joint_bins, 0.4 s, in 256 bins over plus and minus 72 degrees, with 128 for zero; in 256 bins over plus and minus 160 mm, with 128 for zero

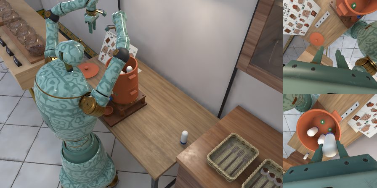R joints 138 -6 -101 53 -97 127 -133, 490 47 507, 0 -1 -100, 54 84 -1, 42. L joints 161 40 -117 90 -109 150 -76, 409 268 569, -6 10 -99, -85 -52 0, 39. Torso joints 278. Base. Camera -256 -1067 1429, 44 54 -72, 77 -64 -1

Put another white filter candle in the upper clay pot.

113 136 132 153 125 107 153 83 128 128 128 128 128 128 128 91 128 128 128 128
